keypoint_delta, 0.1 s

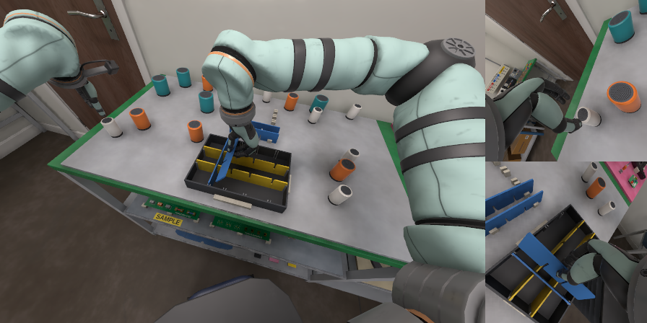R 1 311 268, -45 88 11, 86 47 -21, 0, tips 13 33 104, 18 42 105, 7 43 105. L -378 300 390, 0 100 0, 71 0 -70, 42, tips 12 -12 104, 18 -67 105, 4 -67 105. Base. Head -17 38. Camera 413, 7 80 60, 100 -8 0

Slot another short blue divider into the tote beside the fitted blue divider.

R500500500t504528485i498481489m497491495 L500500500503500497497500503t500500500i500500500m500500500 B500500500
